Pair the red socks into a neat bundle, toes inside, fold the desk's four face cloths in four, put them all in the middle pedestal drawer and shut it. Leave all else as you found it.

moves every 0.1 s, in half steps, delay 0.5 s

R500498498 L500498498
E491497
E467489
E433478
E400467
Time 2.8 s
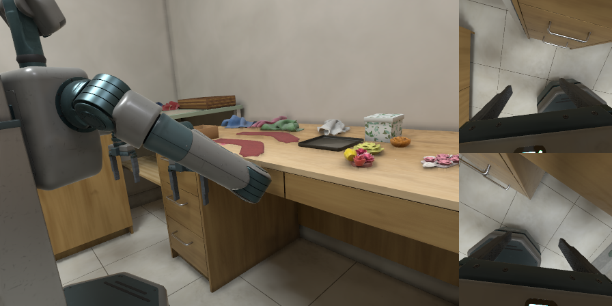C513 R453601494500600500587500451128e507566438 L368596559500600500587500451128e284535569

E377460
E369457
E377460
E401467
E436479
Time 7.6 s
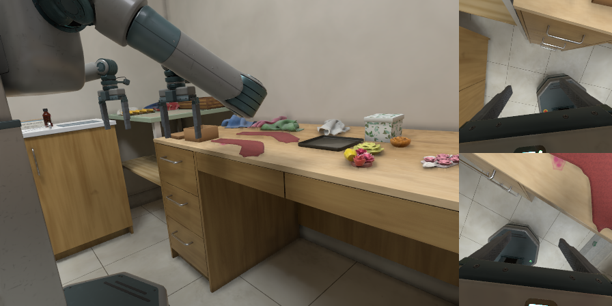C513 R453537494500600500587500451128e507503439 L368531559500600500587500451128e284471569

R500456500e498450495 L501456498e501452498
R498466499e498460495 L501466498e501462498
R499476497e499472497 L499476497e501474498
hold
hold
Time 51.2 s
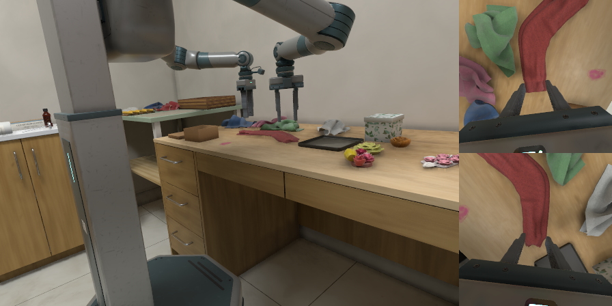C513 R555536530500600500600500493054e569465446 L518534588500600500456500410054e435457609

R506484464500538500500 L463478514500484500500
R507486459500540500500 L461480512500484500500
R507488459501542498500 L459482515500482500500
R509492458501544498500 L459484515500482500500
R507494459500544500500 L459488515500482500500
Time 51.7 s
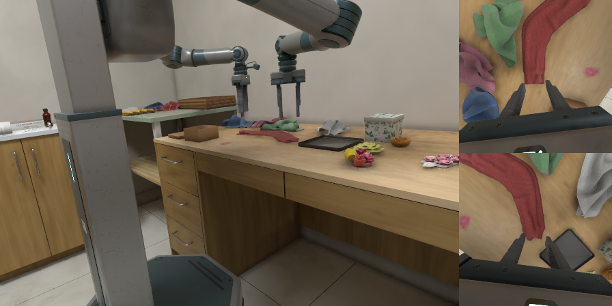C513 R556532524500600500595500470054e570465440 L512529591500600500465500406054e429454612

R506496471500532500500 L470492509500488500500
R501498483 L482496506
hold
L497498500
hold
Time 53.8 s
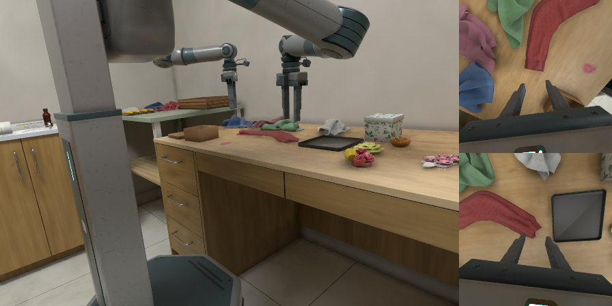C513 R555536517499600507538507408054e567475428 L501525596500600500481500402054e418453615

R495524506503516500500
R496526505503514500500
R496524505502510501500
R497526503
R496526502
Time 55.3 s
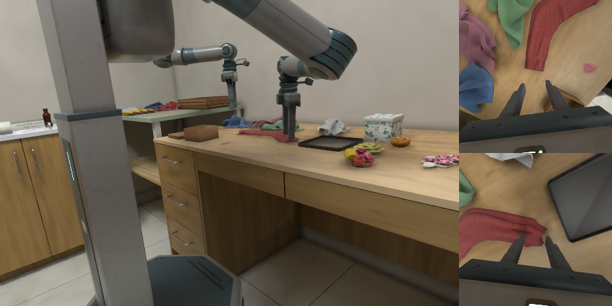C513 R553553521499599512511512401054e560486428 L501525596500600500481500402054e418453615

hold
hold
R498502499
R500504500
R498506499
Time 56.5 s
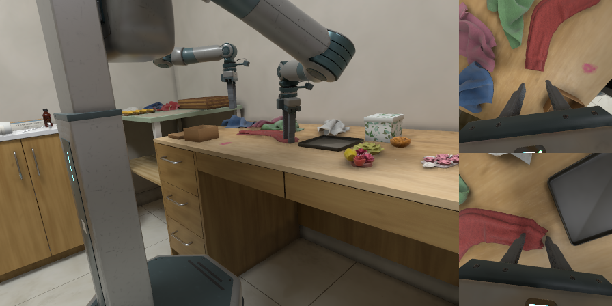C513 R553556521499599512510512401054e560486428 L501524596500600500481500402054e418453615

R497500510
R498500509501498498493
R496502507
R496500507500500500493
R498500506
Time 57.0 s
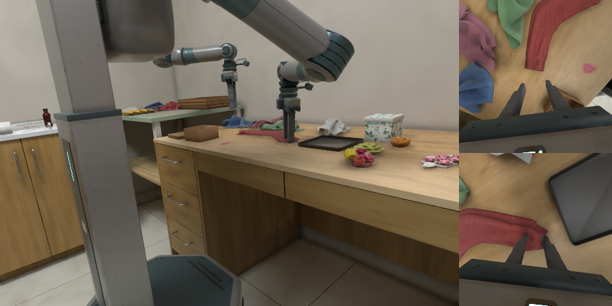C513 R553556522498599512510512401033e560486429 L501525596500600500481500402054e418453615

R498502506500500500494
R498502506
R498502506500500500493
R499502507500500500493
R499504504
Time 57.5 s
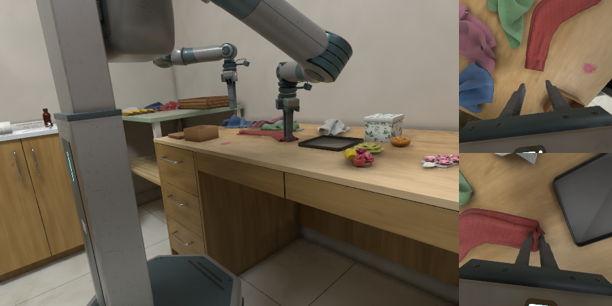C513 R553556524499599512511512401020e559486431 L501525596500600500481500402054e418453615

hold
hold
R497504500500500500490
hold
hold
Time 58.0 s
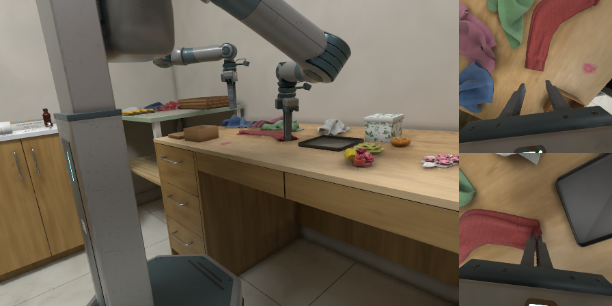C513 R553556526499599512511512401006e559486433 L501525596500600500481500402054e418453615

hold
R498494499499500502500
R497484500497500500500
R498472506494500501500
R497464510493500499500
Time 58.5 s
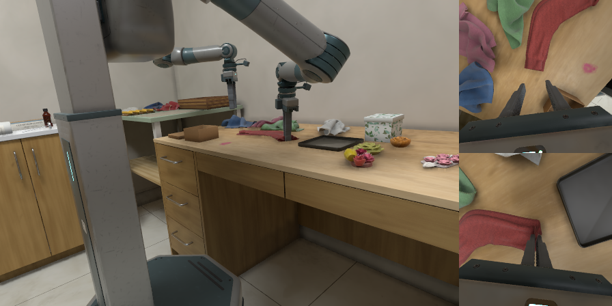C513 R553556526499599512511512401005e559486433 L501525596500600500481500402054e418453615

R497456516487500500500
R496452520483500499500
R494452529478498498500
R496454536474498497500
R495462540471500497500
R494470542470500496500
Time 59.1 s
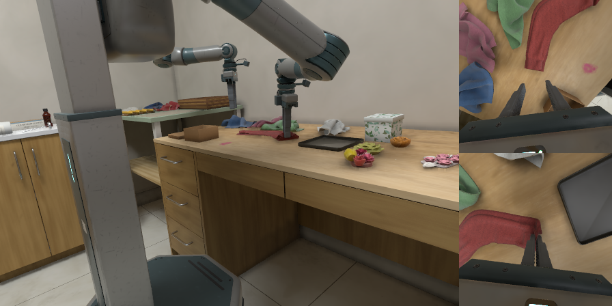C513 R553551528499600508510508401005e560484437 L501525596500600500481500402054e418453615

R493478543468500495500
R493484546468500495500
R493496549465500495500
R493506549465500495500
R493518546468500495500
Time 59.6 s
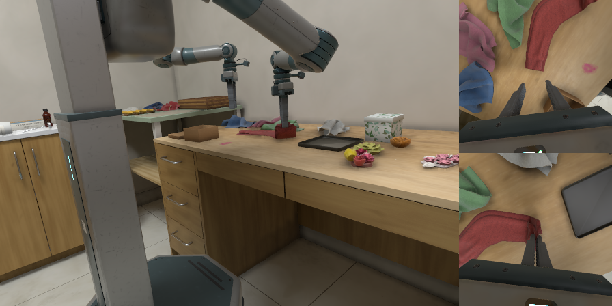C513 R552543536500599490511490401005e558477457 L501525596500600500481500402054e418453615

R494524542471498494500
R495526532475498495500
R497522526481498495500
R498520519485500496500
R500514510490500497500
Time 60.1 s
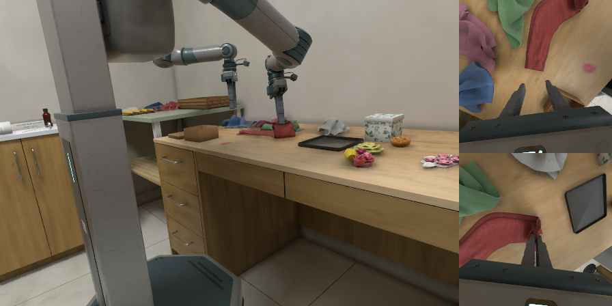C513 R551543546502594465510465407005e546470485 L501525596500600500481500402054e418453615

R499506502e392464575
Re433478543
hold
hold
hold
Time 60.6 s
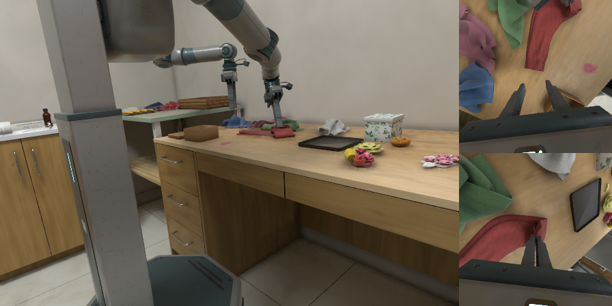C513 R550548553504587452509451413005e523462507 L501525596500600500481500402054e418453615

hold
hold
hold
R497500495504500501500e545520470
R498502493510498500500e589538441
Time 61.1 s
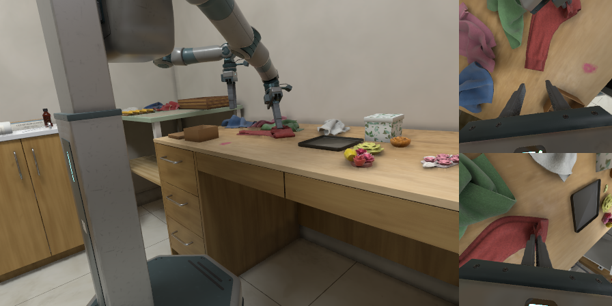C513 R550549553505587451509451413005e514459513 L501525596500600500481500402054e418453615

R497502487514498501500
R494502485516500503500
R495502488519500502500
R495502493519500502500
R495502496516500503500
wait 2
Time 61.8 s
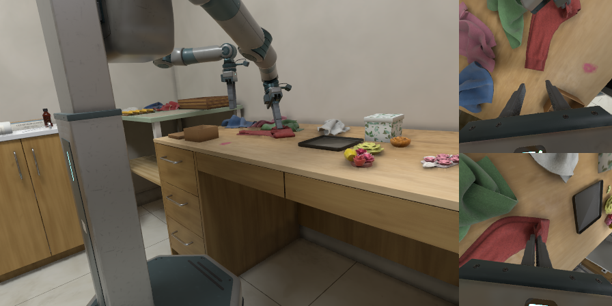C513 R550549553506590456510456411005e531466501 L501525596500600500481500402054e418453615

hold
hold
hold
hold
hold
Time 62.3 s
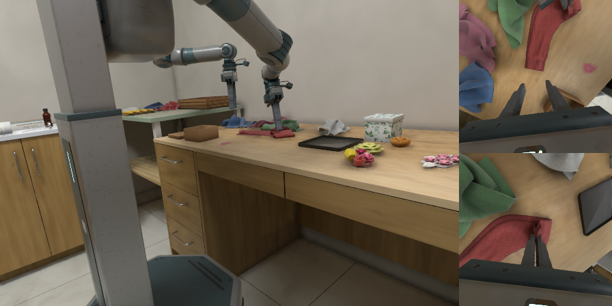C513 R550550553504594466510465407005e538469492 L501525596500600500481500402054e418453615

R499496494
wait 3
R500506500504500501500
R500512503510500500500
R502516504514500501500
R502512504517500501510
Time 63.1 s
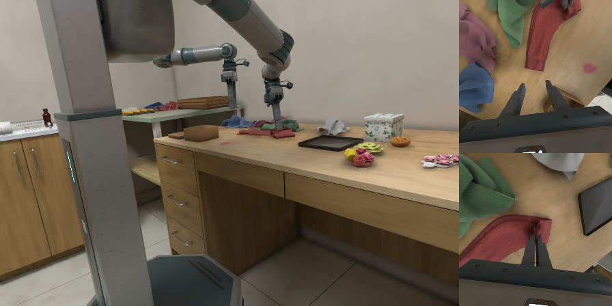C513 R550550552504594466510465407005e539470492 L501525596500600500481500402054e418453615

R502508504519502502505
R499502507519500502509
R499498507520500504500
R498494509520500504517
R498494509519500502500
R497494510519500502511
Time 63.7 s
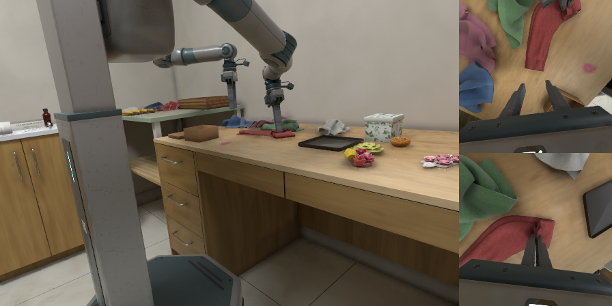C513 R550553554503596473511473404015e542472487 L501525596500600500481500402054e418453615

R497496513517500501500
R499494514514500501500
R497488516512500502500
R497480516512500502500
R496468515510500500500
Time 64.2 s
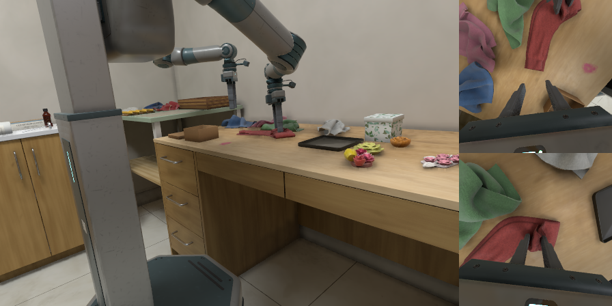C513 R550552556502599487511487401042e546475479 L501525596500600500481500402054e418453615

R497460510510500500504e515484494
R499454502509500502500
R502454488509500502505
R503454474509500502500
R505452460510500500504
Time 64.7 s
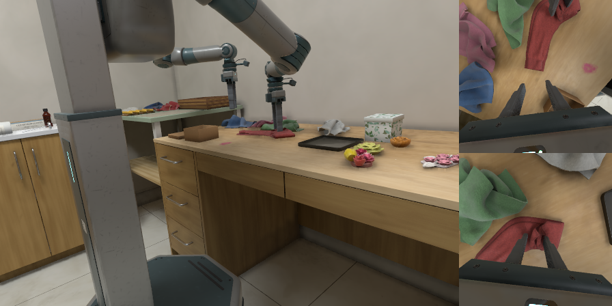C513 R549550560501600497511497401042e548476476 L501525596500600500481500402054e418453615

R506450445512500502500
R506450433512500502505
R508448418510500503500
R509450414509500502500
R506464433506500502500
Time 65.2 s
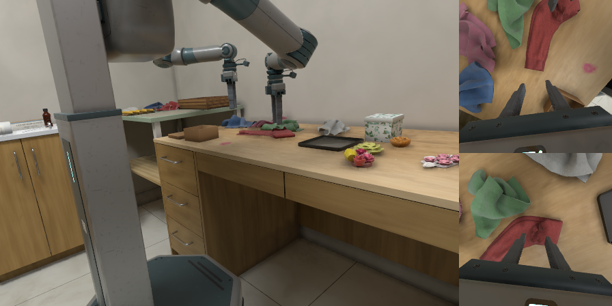C513 R549541559500600503511503401055e554474469 L501525596500600500481500402054e418452615

hold
hold
hold
hold
hold
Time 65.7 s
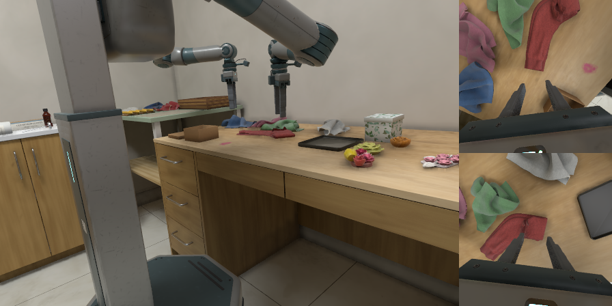C513 R551531544500599511511511401060e562474451 L501525596500600500481500402054e418452615

R500496497
Re505498504 L500496497e506500502
Re506504505 Le506504502
Re508510506 Le506512502
Re508518506 Le505518504
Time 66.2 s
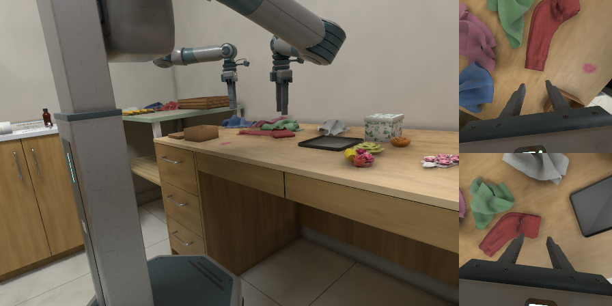C513 R551530541499599512511512401060e563474449 L501525596500600500481500402054e418453615

Re509522508 L498496499e505522504
Re508524509 Le506524505
Re510526510 Le506526505
Re510528510 Le507528504
Re508528512 Le507530504
Re507526511 Le507528504
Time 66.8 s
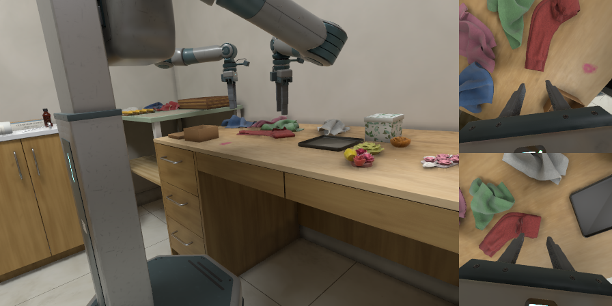C513 R551530541499599512511512401060e565477450 L501525596500600500481500402054e418455616

Re507524511 Le509524502
Re505520509 Le509522502
Re504516508 L500498497e507518501
Re503512505 Le507514501
hold
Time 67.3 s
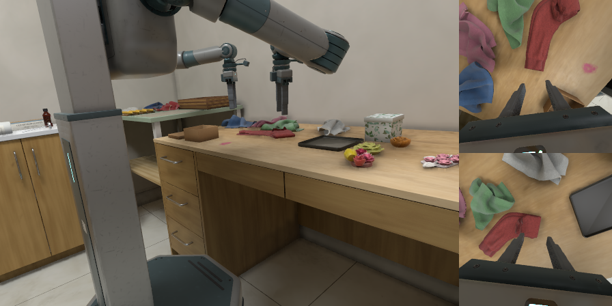C513 R551530541499599512511512401060e567482451 L501524596501600500481500402054e418460617

hold
R500500497
hold
hold
hold
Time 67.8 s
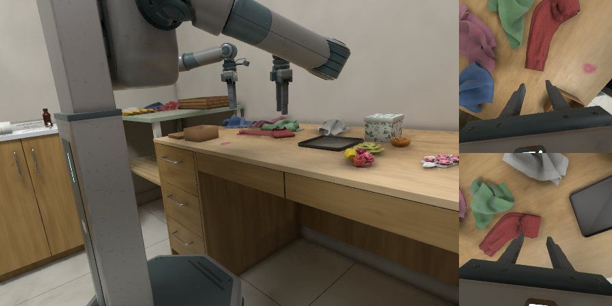C513 R551529541499599512511512401060e568486453 L501524596500600500481500402054e419464618

R498506499500500500495
R504536501504502501500
R509570505507502501495
R512588505510502500500
R511584506510502500500
R506570505
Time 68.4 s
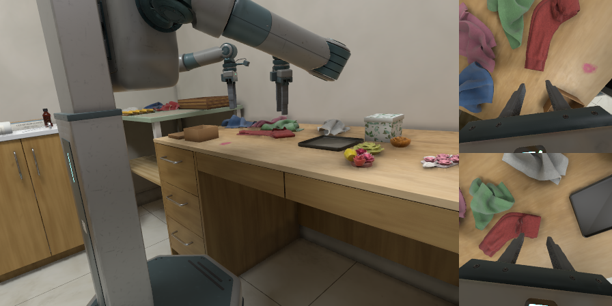C513 R551530541499599512511512401055e568486452 L501524596500600500481500402054e419464618

R503558503
R500546503
R499540502
R499530502
R497520500
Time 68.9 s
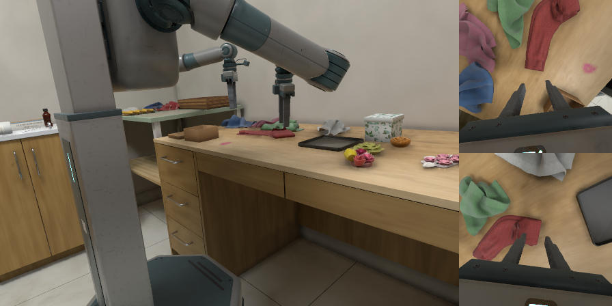C513 R553545542498599517509517402050e565494448 L501524596500600500481500402054e419464618

R497510500
hold
R498500499
hold
hold
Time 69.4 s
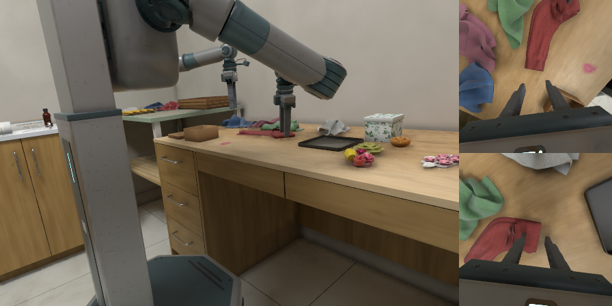C513 R554554543498598518509518402050e563498447 L501524596500600500481500402054e419464618

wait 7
R498502499
hold
R498504499
hold
R500502500500500500496
hold
R500500503500500500496
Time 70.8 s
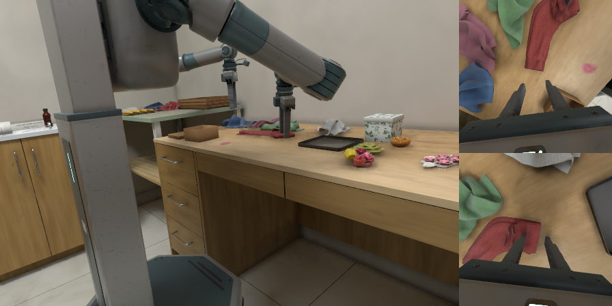C513 R553555543498598518509518402050e562499447 L501524596500600500481500402054e419464618

R499498504
R498498506500500500496
R498498506
R498498506500500500496
R499496507
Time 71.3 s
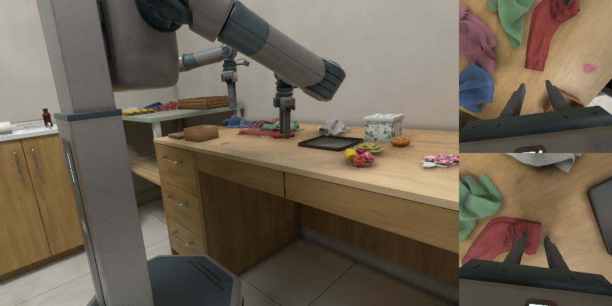C513 R553555544498598518509518402042e562499447 L501524596500600500481500402054e419464618

R499496507500500500496
R499496507
R498498506500500500496
R498500506
R499502504500500500496
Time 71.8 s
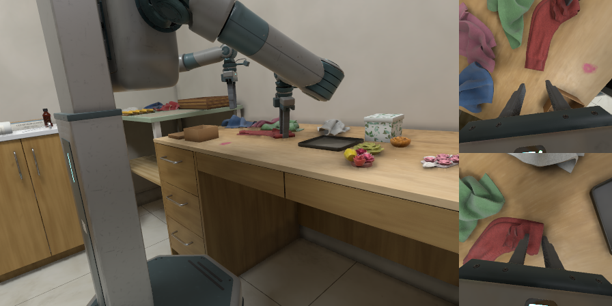C513 R553555545498598518509518402034e562499449 L501525596500600500481500402054e419464618

R499504502
R499506502501500498496
R498504499
R498502499500500500496
R500502497
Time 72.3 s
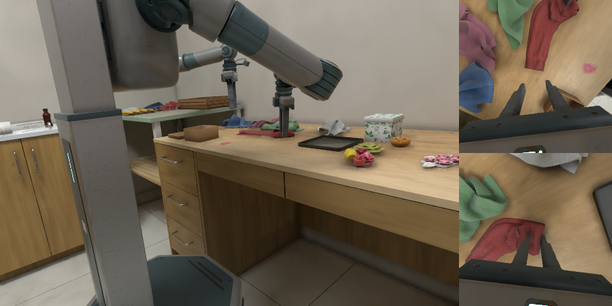C513 R553555547498598517509518402022e561499451 L501525596500600500481500402054e419464618

R500504497500500500496
hold
R501504496498500499497
hold
R500504497497500500497
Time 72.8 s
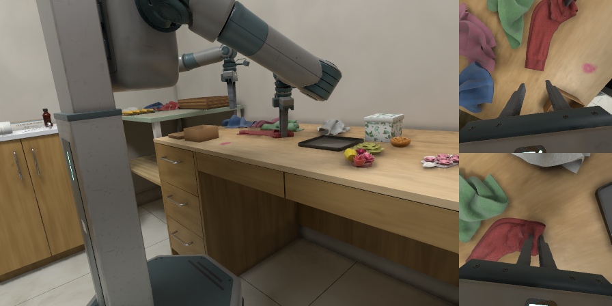C513 R553555548499598518509518402015e561499451 L501524596500600500481500402054e419464618

hold
R500504497500500500497
hold
hold
hold
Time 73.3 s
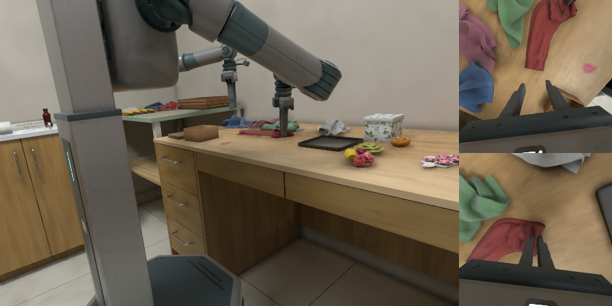C513 R553555548499598518509518402007e561499451 L501524596500600500481500402054e419464618

hold
R500504497500500500506
hold
hold
hold
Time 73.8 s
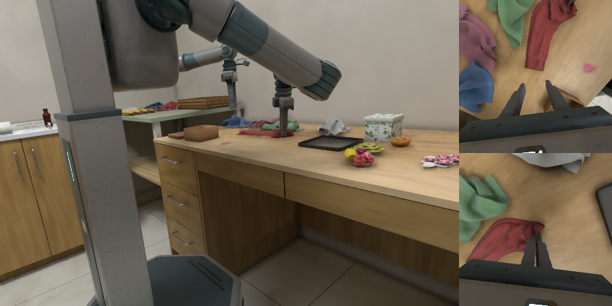C513 R553555548499598518509518402005e561499451 L501524596500600500481500402054e419464618

hold
R498498496
R500492497498500499512
R498490499
R499490502497500500527
R499492504
R499492507497500500517
R498494506497500500500
R499496504
R499500502
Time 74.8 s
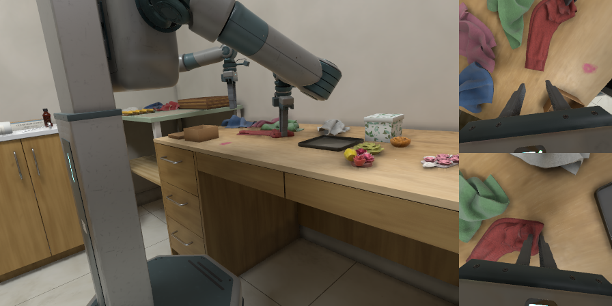C513 R553554548499599517510517402035e561498452 L501525596500600500481500402054e419464618

R500504500
R498508499
R498512499
R498510499
hold
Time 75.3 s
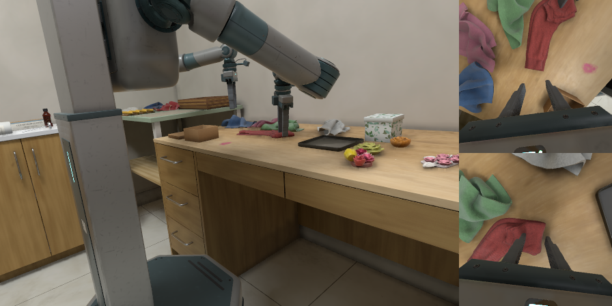C513 R553554549499599515509515402052e561497454 L501524596500600500481500402054e419464618

hold
hold
hold
hold
R500502497
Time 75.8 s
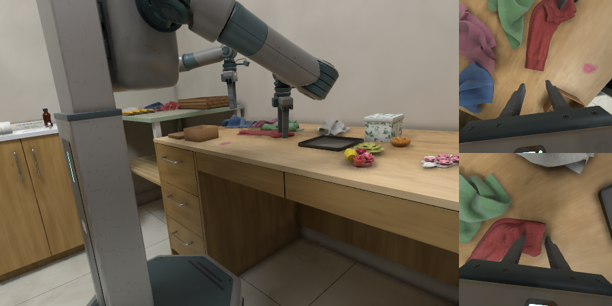C513 R553556549499599516509516402052e560498454 L501524596500600500481500402054e419464618

hold
R500502500
R500502503
R499502507503500500496
R500502510507500501500
R498502512512500502500
R498500512514500501496
R498500512517500501500
R498500512517500501496
R497500513519500502500
R497500513522500502496
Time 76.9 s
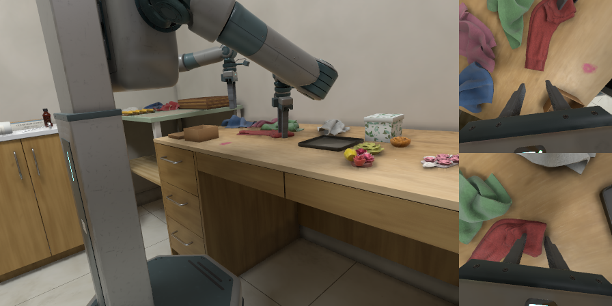C513 R553556550498599517509517402048e560499454 L501524596500600500481500402054e419464618

R497500513522500502500
R498500509519500502496
R499500507514500501500
R499500504508500499496
R499500504506500499500
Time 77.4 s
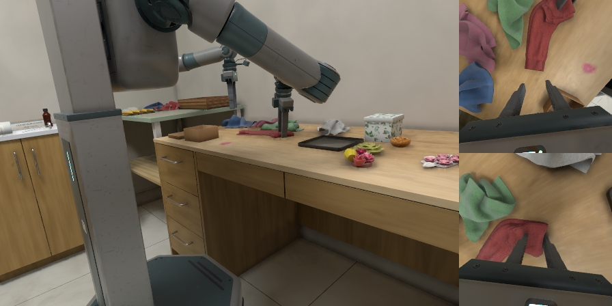C513 R553555552497596527509527404037e560501449 L501524596500600500481500402054e419464618

R499500502503500500496
hold
R498498499502500501496
R500500500
R500500500500500500496
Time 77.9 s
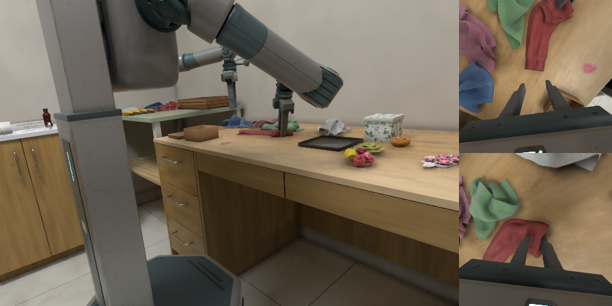C513 R552555554497593536509536407031e560503445 L501524596500600500481500402054e419464618

hold
R498500499500500500496
hold
R498502499500500500496
hold
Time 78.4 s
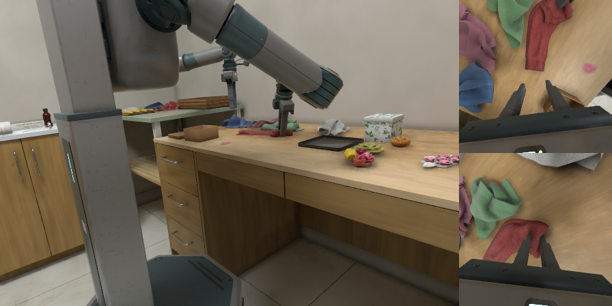C513 R552555554496593537509537408019e560504445 L501524596500600500481500402054e419464618

R500502500500500500497
hold
R501502498500500500497
hold
R500502497
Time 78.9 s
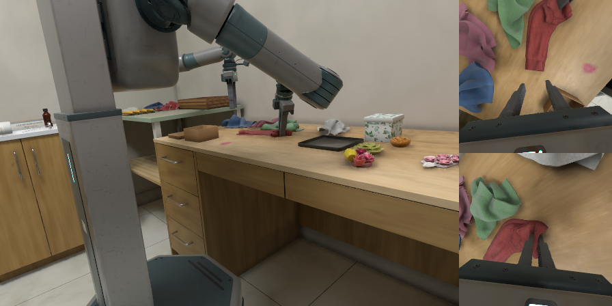C513 R552555554496593537509537407012e560504445 L501524596500600500481500402054e419464618

hold
hold
R500504497
hold
hold
hold
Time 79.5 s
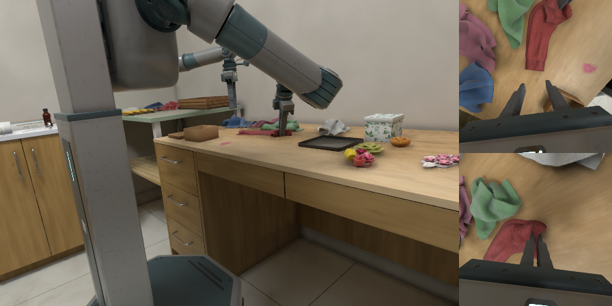C513 R552555554496593537509537408007e559504445 L501524596500600500481500402054e419464618

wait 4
R498490499494498498500 L489498507500488500500
R496478502488496495500 L480498515500478500500
R495468506484492494500 L471496523500470500500
R494462508482490493500 L467496525500468500500
R490460510482488493500 L467496525500468500500
R488462511482484493500 L467496525500468500500
R486462514484482494500 L468496526500468500500
R486464517485480493500 L468496526500468500500
R482468519485478493500 L468496526500468500500
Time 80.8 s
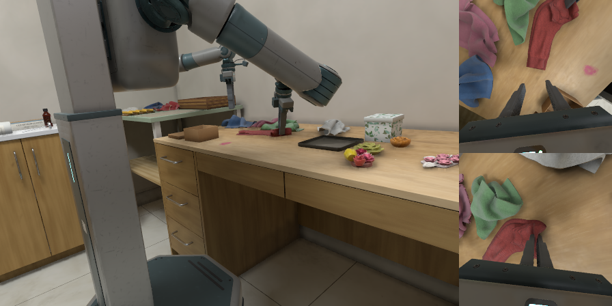C513 R552552555497595531512531406007e560500451 L498524599500600500493500400054e415464618

R482472519485476493500 L470496524502468501500
R481476520485474496500 L467494525502468501500
R481482520484474497500 L467494525500466500500
R481484523484474497500 L467494525500466500500
R477486525484472497500 L468496526500466500500
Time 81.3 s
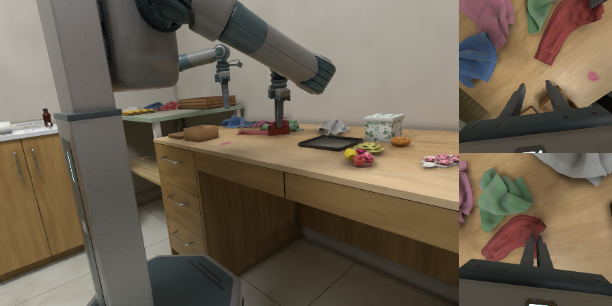C513 R549545558499598519525519405007e560492463 L492524605500600500517500401054e407463619

R477488525485472496500 L468496526500466500500
R478494523485472496500 L466496526500466500500
R477496525486472491500 L467496525500466500500
R477502525488470490500 L467494525500466500500
R477506528489470485500 L468494526500466500500
